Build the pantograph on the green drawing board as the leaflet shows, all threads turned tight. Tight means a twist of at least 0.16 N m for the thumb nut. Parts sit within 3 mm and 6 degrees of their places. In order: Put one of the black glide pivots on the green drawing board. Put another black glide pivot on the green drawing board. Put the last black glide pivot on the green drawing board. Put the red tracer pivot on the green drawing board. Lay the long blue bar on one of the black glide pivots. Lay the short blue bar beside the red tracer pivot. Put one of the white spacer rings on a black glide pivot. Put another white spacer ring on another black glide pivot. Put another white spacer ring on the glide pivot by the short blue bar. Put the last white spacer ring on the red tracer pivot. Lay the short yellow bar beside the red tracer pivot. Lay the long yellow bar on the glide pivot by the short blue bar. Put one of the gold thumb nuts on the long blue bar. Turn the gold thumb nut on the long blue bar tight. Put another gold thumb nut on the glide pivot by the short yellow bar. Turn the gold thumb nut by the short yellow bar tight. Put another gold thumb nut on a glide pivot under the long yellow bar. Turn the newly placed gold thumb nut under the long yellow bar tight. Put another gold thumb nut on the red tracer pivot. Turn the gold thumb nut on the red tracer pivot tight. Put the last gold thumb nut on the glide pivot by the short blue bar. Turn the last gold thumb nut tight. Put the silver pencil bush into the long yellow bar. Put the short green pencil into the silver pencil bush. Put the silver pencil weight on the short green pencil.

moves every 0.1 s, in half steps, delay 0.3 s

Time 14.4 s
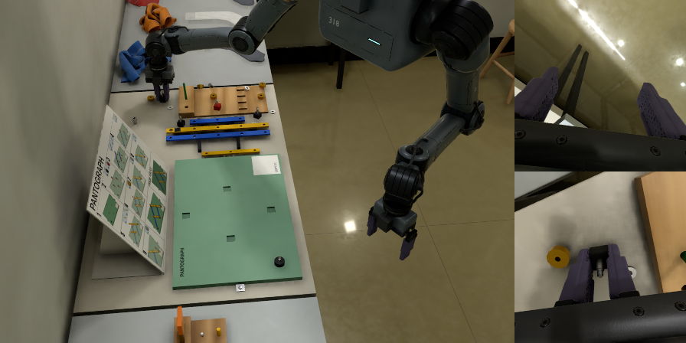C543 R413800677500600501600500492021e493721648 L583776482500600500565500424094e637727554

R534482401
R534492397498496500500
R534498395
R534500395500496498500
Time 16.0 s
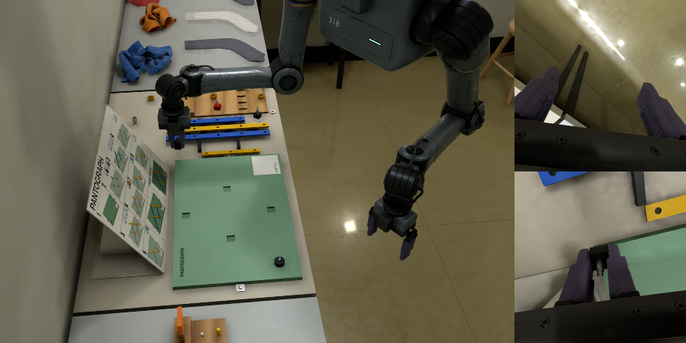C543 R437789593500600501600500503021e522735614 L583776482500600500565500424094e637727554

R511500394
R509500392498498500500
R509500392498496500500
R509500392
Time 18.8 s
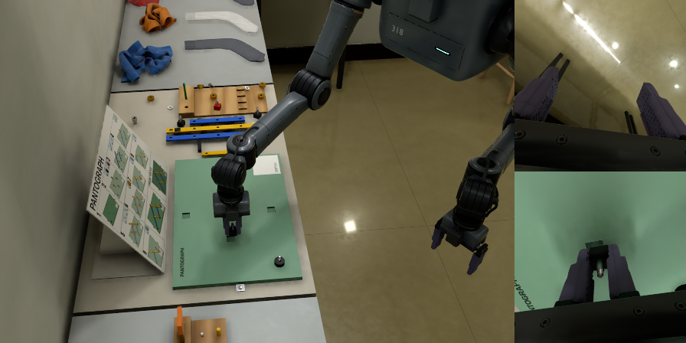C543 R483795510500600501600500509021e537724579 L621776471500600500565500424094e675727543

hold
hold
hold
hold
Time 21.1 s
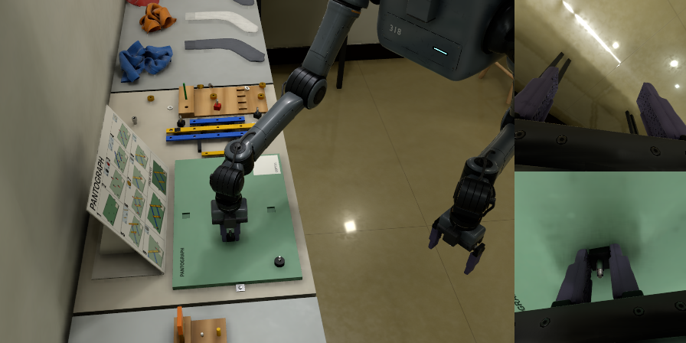C543 R482801509500600501600500509031e534722578 L620776471500600500565500424094e674727543

R500474504
R503452510500502498500
R505450542500506498500
R507462578500510500500
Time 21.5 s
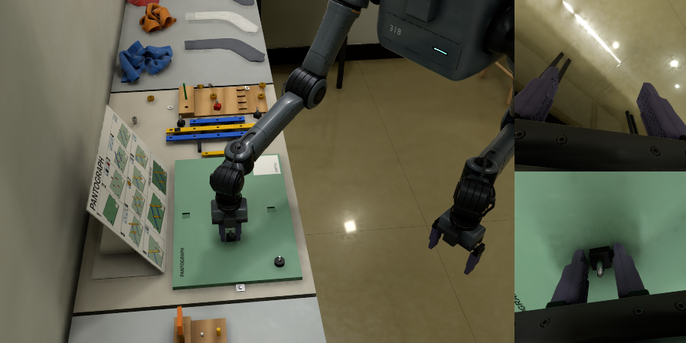C543 R482800509499600501600501509032e534722578 L620776471500600500565500424094e674727543

R508480602502512500500
R507494608502514500500
R503500608500514500500
R501502609500512500500
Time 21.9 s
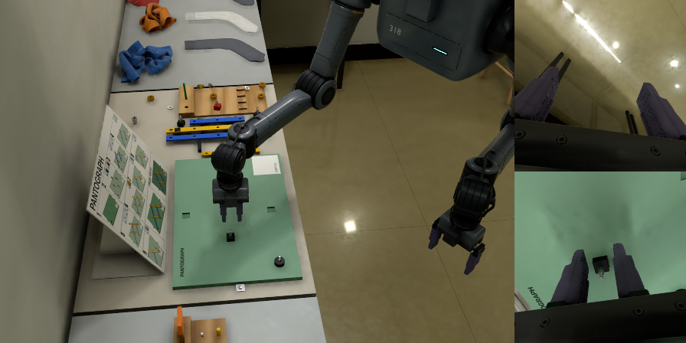C543 R483790521500600500600500504032e542728585 L620776471500600500565500424094e674727543

R501502609502512500500
R501500609502514500500
R501500607500514500500
R501502607500512500500
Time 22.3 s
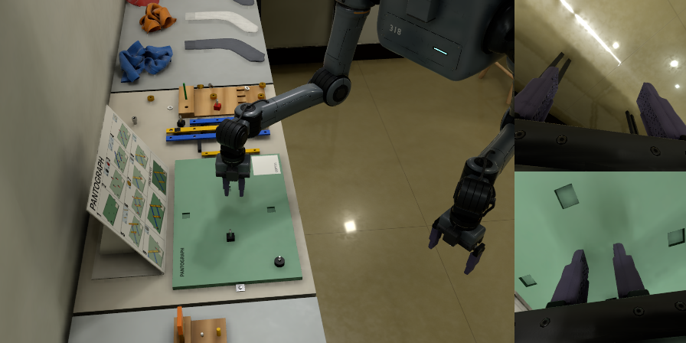C543 R484790545500600500600500494032e554733597 L620776471500600500565500424094e674727543

R499502607502512500500
R499500607502514500500
R501500607500514500500
R503500606500512500500
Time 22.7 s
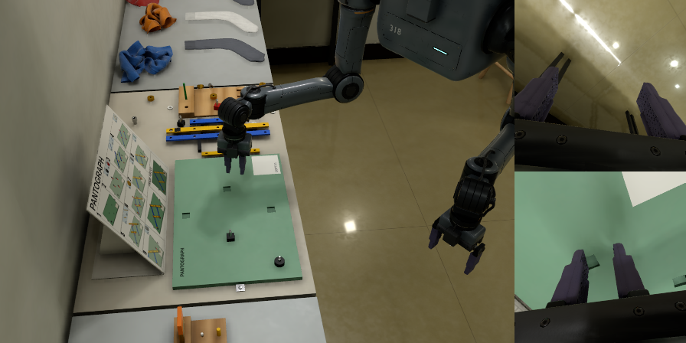C543 R484790570500600500599500484032e565735604 L620776471500600500565500424094e674727543

R505500606502512500500
R507500606502514500500
R509500606500514500500
R511500605500514500500
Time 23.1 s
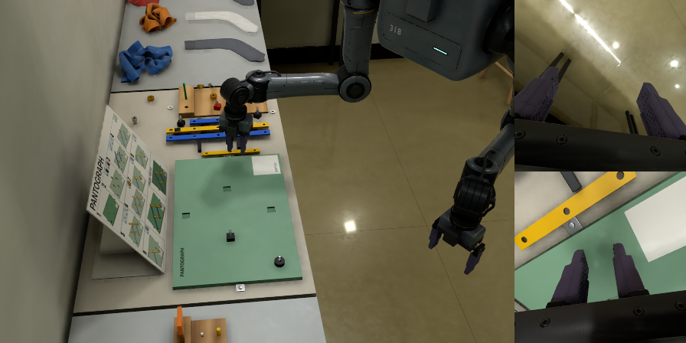C543 R484790594500600500597500474032e571735604 L620776471500600500565500424094e674727543

R515500605502514500500
R521500604502514500500
R526500602500516500500
R530500601500516500500
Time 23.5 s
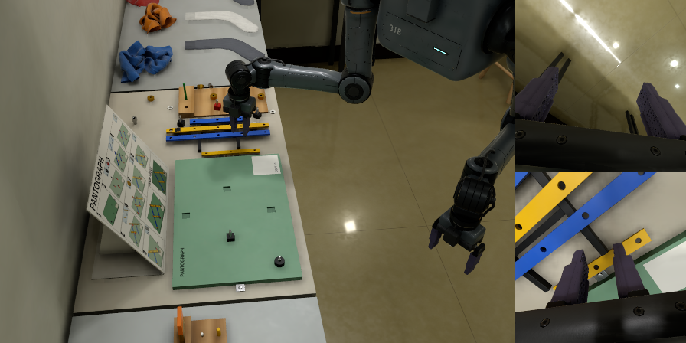C543 R486790617500600500593500463032e573735602 L620776471500600500565500424094e674727543

R538500596502514500500
R541500590502514500500
R537500570502512500500
R528500547500508500500
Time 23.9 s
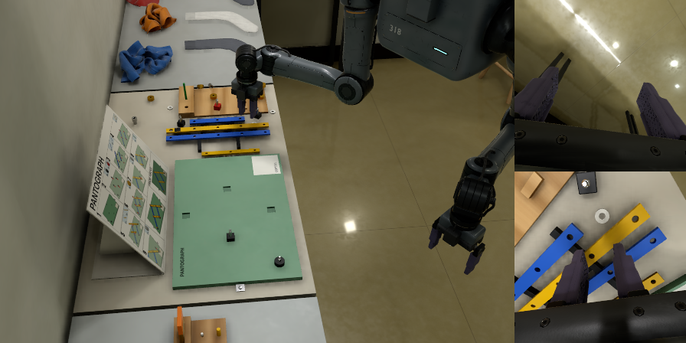C543 R493790640500600499588500453032e572735601 L620776471500600500565500424094e674727543

R515498524500504500500
R505500507
hold
hold
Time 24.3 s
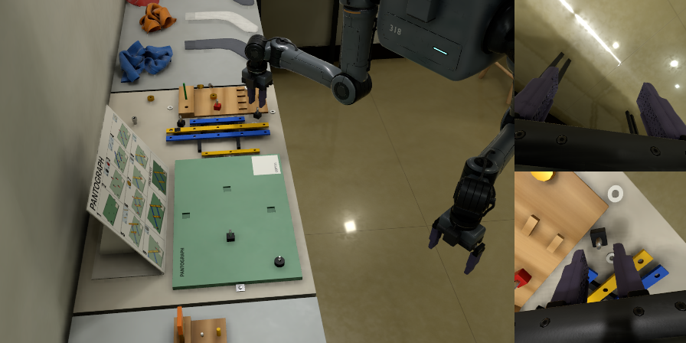C543 R500790654500600499584500446032e570735600 L620776471500600500565500424094e674727543

hold
R500518500
R500538500
R500548500
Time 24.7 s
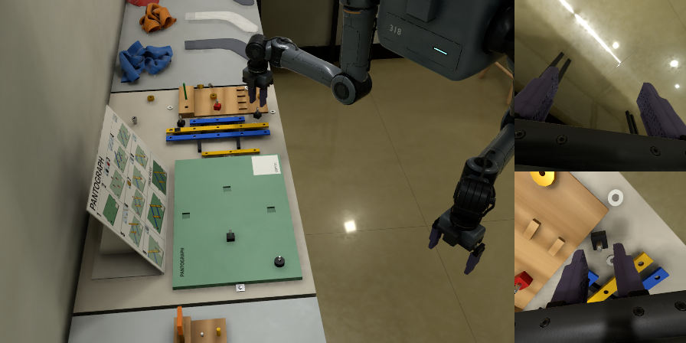C543 R500790654500600500584500446032e570735600 L620776471500600500565500424094e674727543

R498546500
R498536500
R500524500
hold
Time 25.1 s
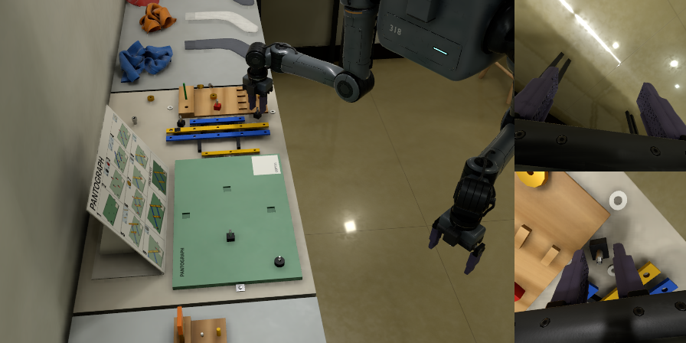C543 R500798654500600500584500446032e572735604 L620776471500600500565500424094e674727543

R500502500
hold
hold
hold
